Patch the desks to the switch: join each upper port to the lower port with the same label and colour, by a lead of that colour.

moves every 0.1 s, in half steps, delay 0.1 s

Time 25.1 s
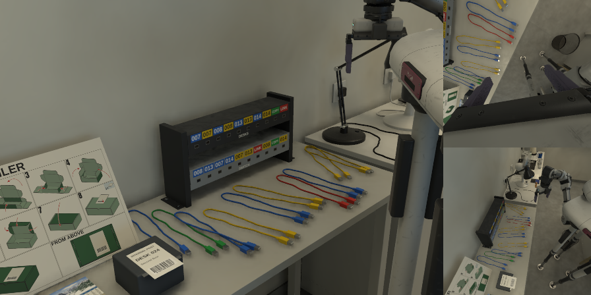C522 R592571543500600500599500486110e670556551

hold
R500496500
R500486500e500486500
R500472500e500470500
R500460500e500460500
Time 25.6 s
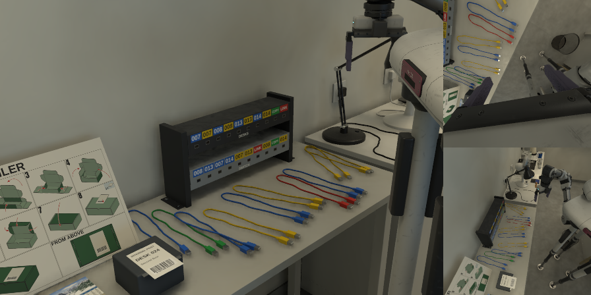C522 R592568543500600500599500486110e670553551

R500450500e498456498
R500450500e498456498
R500458498e498458500
R500460500e500460500
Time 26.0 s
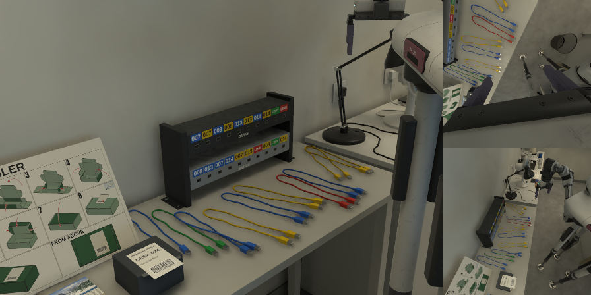C522 R592557543501600500599499486110e669544551

R500460500e500460500
R500460500e500460500
R500460500e500460500
R500462500e500460500
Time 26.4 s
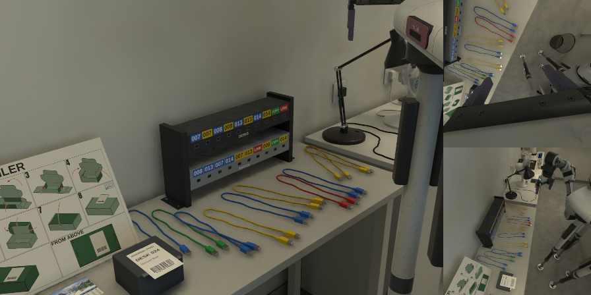C522 R592549543500600500599500486110e669535551

R500462500e500460500
R500460500e500460500
R500460500e500460500
R500466500e502462502
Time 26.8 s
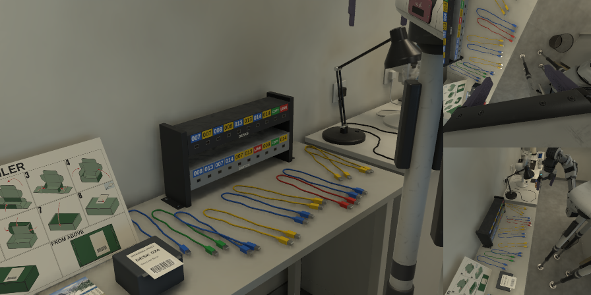C522 R592540543500600500599500486110e669526551

R500476500e505468503
hold
R500498500
hold
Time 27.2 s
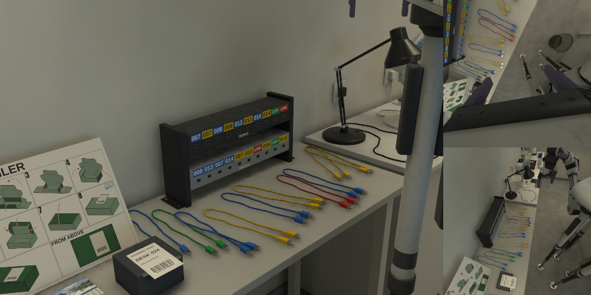C522 R592537543500600500599500486110e670522551

hold
hold
B500500502
B500500508
B499500518
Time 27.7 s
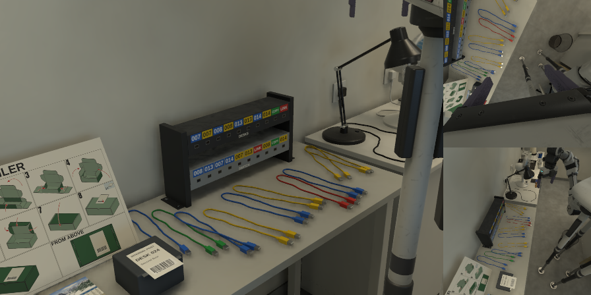C522 R592537543500600500599500486110e669522552

B498499529
B498499539
B498499548
B498499556
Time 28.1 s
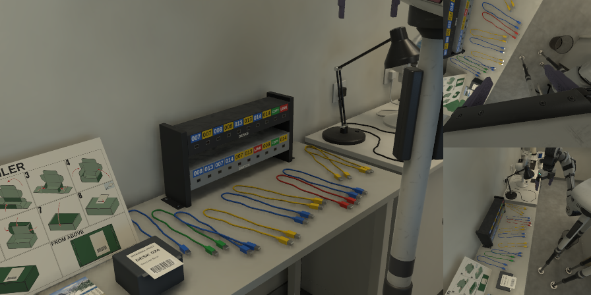C522 R581537538500600500600500496110e655522555

B497499563
B497499569
B496499573
B496499576
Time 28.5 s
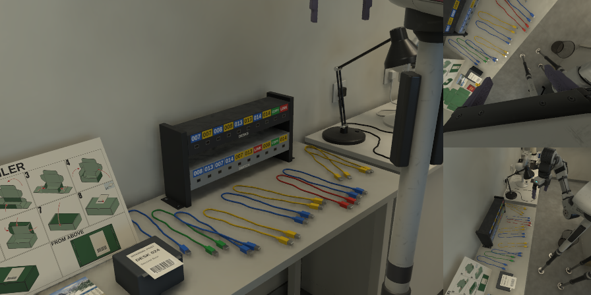C522 R561537526500600500599499515110e629522556

B497498577
B497498577
B496498576
B496499573
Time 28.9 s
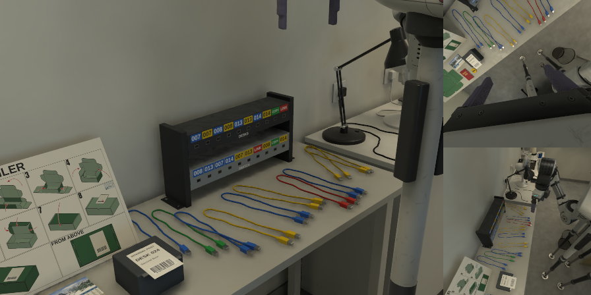C522 R540537507500600500593499538110e600522552

B497499569
B498499563
B498499556
B498499548
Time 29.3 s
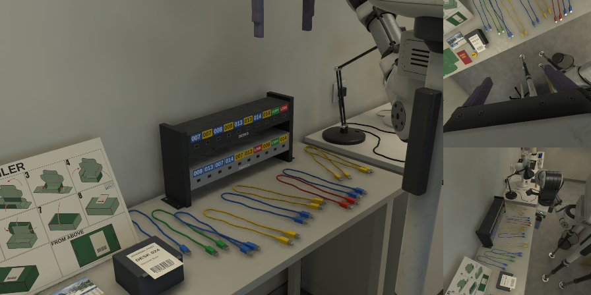C522 R527537486500600500583499556110e577522543

B498499540
B498499530
B499500520
B500500510
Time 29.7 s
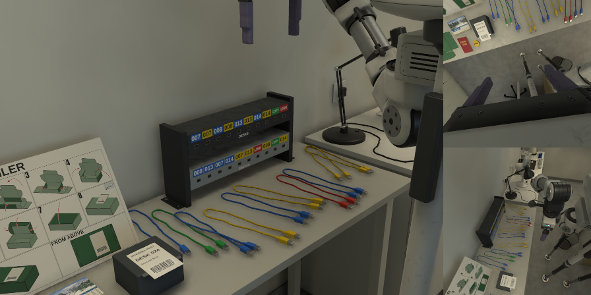C522 R521537473500600501576499565110e566522537

hold
hold
hold
hold
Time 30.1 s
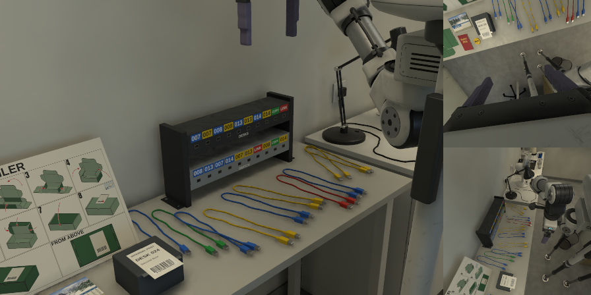C522 R521537473500600500576500565110e566522537

R505510515500504500460
R510522537502508502460
R517538562502514502460e549534538
R522552581502520502500e567544545
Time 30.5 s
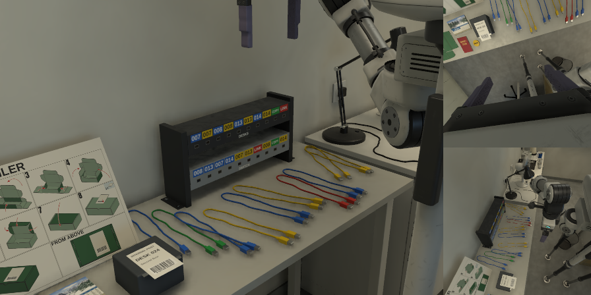C522 R522540478500600501578500562109e571526542

R526560593505528503460e581552547
R527562599507534503460e603538535
R530562600507538503460e617528520
R530562600509540503460e622514503
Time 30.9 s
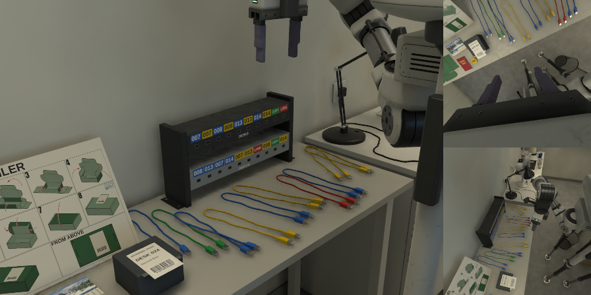C522 R528553498498600505590500543060e593535549

R531562598509542503471e616510492
R533560596509544503500e598518491
R536560593510546500500
R538560591510548500500
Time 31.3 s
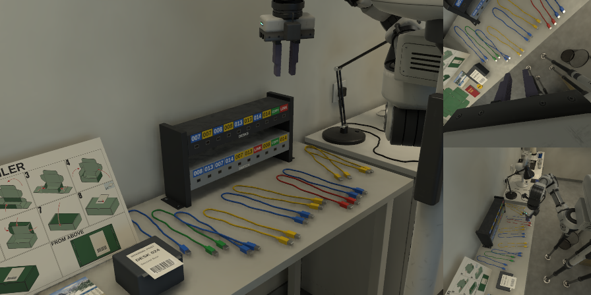C522 R535567519499599511599500512024e614540548

R540558589510550500500e574504473
R543558584512552498500e574482461
R548556579512552498500e559488465
R549556575511554496500
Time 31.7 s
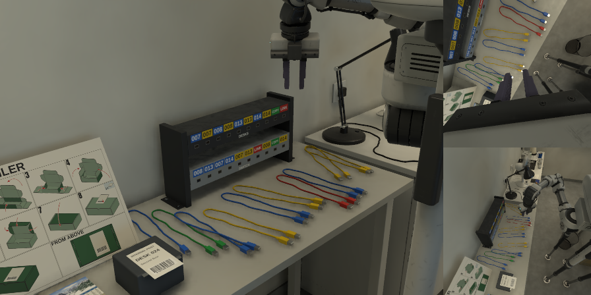C522 R544580538506598518597499474024e629539542

R553558570510554496500
R556558563509554494500
R559556557509556494500
R558556551511556492500
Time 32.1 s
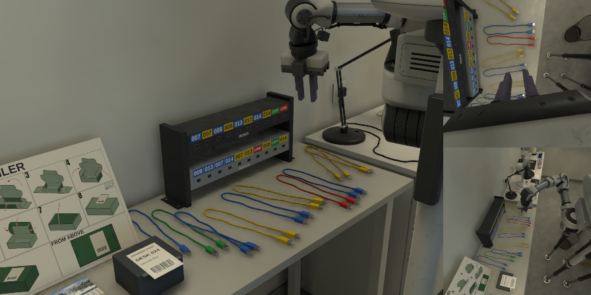C522 R556592552517597520578499438024e636541538

R558558543508556490500
R559560534507558491500
R558560529507558491500
R554560521506558489500
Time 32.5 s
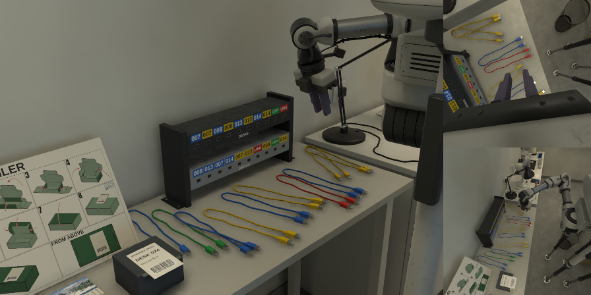C522 R569605561531594515544499410024e639542537

R551562511504558489500
R548564506502558489500
R540568499500558490500
R535570494500558488500
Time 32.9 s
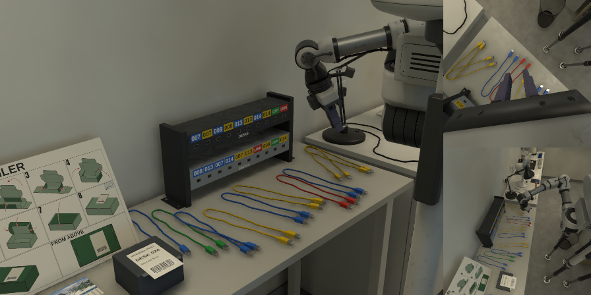C522 R580619563543591500502499400024e639546539

R527572489500558488500
R520576486498558490500
R513582481496556490500
R505588481496554490500
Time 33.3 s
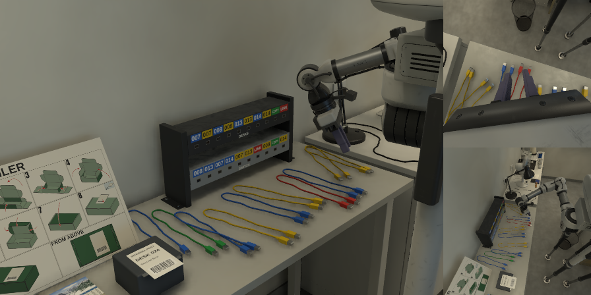C522 R585635561546586479459500409024e637555543

R499588484495548493500
R496584487495540495500
R494570489497528496500
R494552491500518498500
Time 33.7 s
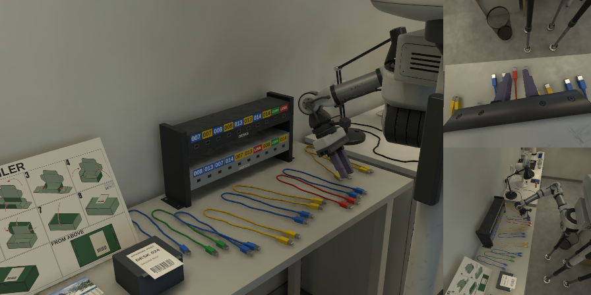C522 R585654557541583461431500427024e635568547

R495536495500510498500e497532505
R495528497500508498500
R497520496500506500500
R497514496
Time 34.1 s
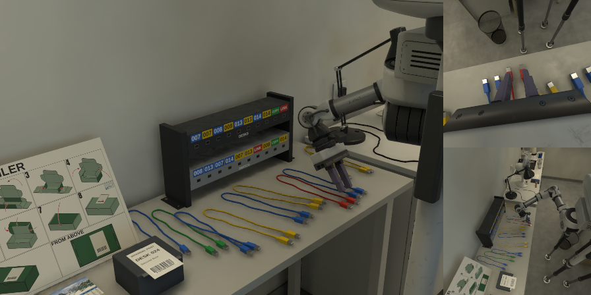C522 R584662556538582457425500433024e634573548

hold
R500502500500500500500
hold
hold
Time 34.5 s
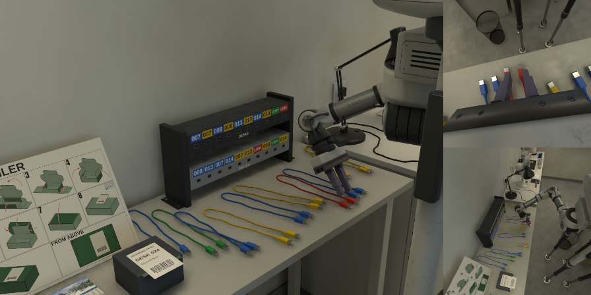C522 R584663556538582457425500434024e634574548

hold
R498502498
R497506494
R496514490
R496520490
R499522494
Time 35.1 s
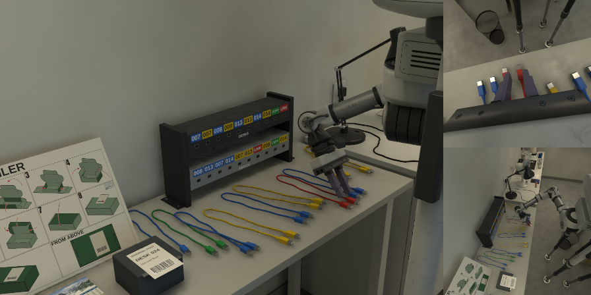C522 R583665554538582457425500434024e634575548

R499522496
R500518498
R500514500
R500510500
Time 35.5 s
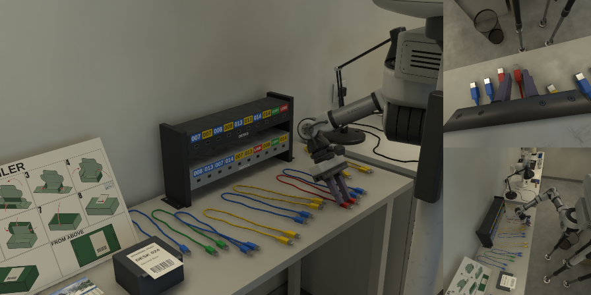C522 R583669553538582457425500434024e633578548

R500508500
hold
hold
hold
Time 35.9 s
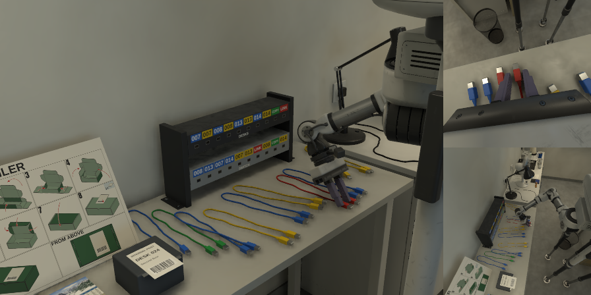C522 R583671553538582457425500434024e633578548

hold
hold
R500500500500500500476
hold
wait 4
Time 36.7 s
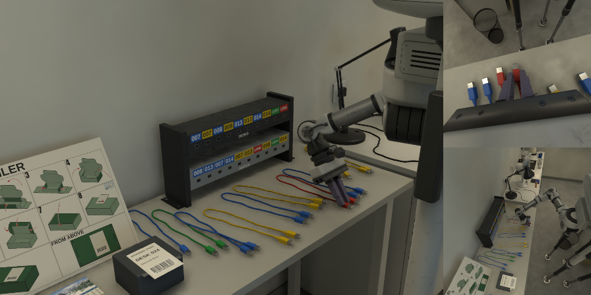C522 R583671553538582457425500434013e633578548

R498490500500502500500
R496474501500504500500
R487452506500514500500
R472432515498530500500
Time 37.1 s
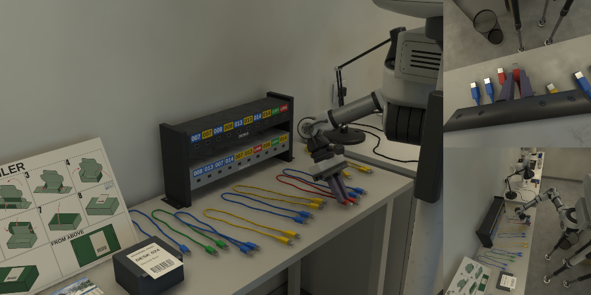C522 R582665554536582456422500438013e634575548

R461426521498546500500
R453432524500556500500
R448442525500560500500
R446452528500562502500
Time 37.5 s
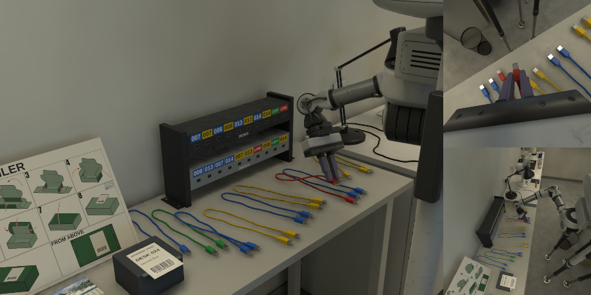C522 R572650559516582445404500472013e634571548

R446462528500564502500
R448468525498564500500
R449472523494564501500
R449476523492564503500e517512491
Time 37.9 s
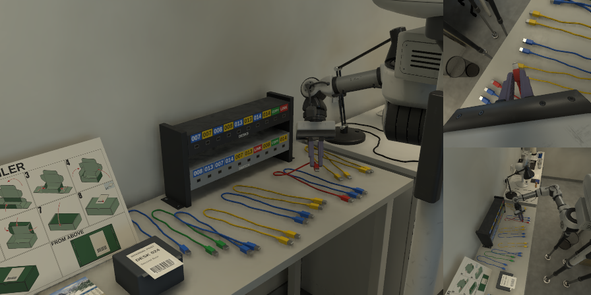C522 R560643565489581442402500520013e636570547

R453480522490564504500
R457482524489564506500
R462484525487564508500
R468486524488562512500
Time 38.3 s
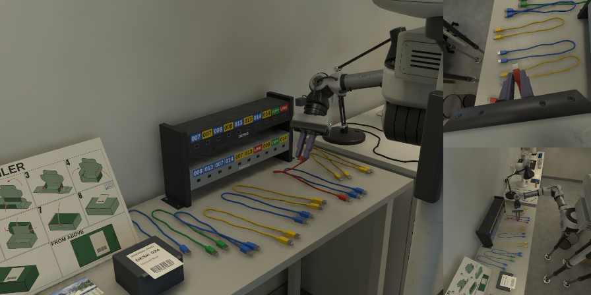C522 R551639570459575448422501563013e641572544

R474490525490562514500
R478492526490562514500
R482496527491562516500
R485498529493562517500
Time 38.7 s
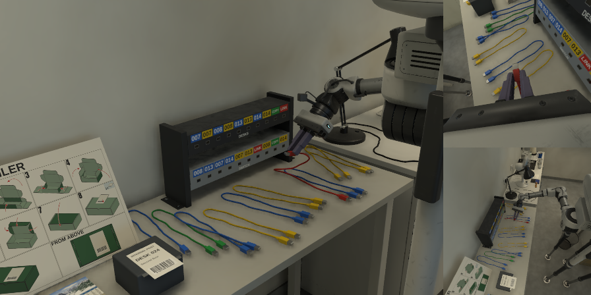C522 R546637576432566469459500591013e651576536

R489502530496562515500
R491506528498562513500
R491510528500564512500
R491512530501564508500
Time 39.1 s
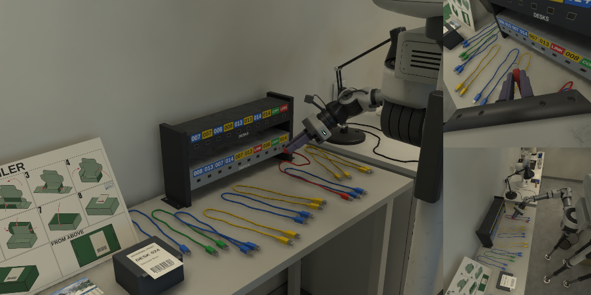C522 R543638582419558503505501600013e658574528

R491516528502560502500
R488520522499552494500
R488522522496546489500
R490528526490542479500e337354557
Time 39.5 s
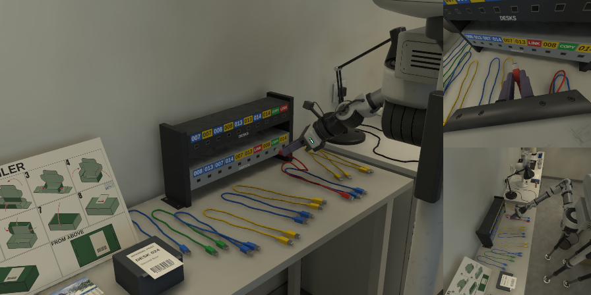C522 R541643586428561533543502590013e643547537

R491534528485540470500e323384545
R489532528483536471500e349426530
R484528527486532476500e392468521
R482528523487528482500e420492518
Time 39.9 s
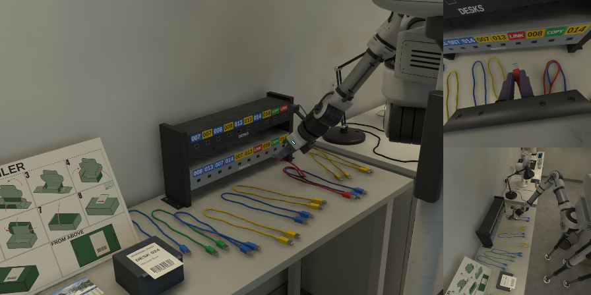C522 R539650592452577542566500575013e613531544

R478522524488524488500e438504517
R473512529493518495500
R476506526
R481500521e481504505
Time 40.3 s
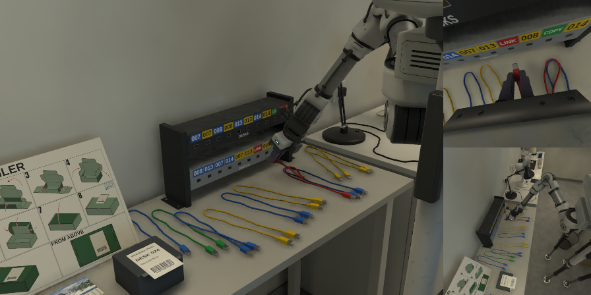C522 R534654598462582543575500566013e602531547

R488500514500502500500e495508505
R491500508
R495500505
hold
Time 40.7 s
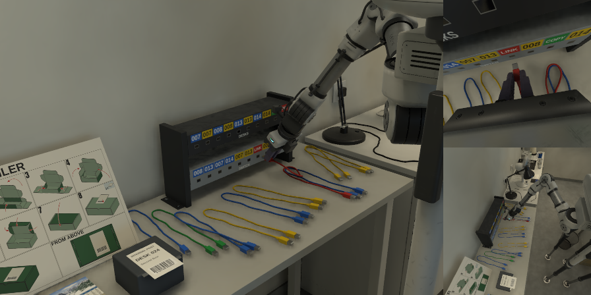C522 R532653600462582543575500566013e600532548

hold
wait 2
R496502503498500500500
R492504503e492504503
R490504504496500501500e492504503
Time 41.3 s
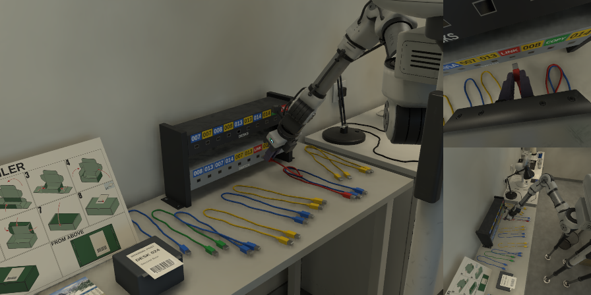C522 R531654601462582543575501566013e599533548

R491502506e492504503
R491500508e492504501
R491500508e494506503
R493500507e498504502
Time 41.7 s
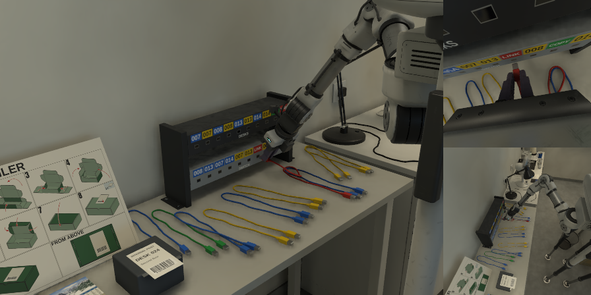C522 R529654602462583541575502566013e598534549

R497500505e500504502
R497500505e500504502
R495500507e498504502
R493500507e498504502
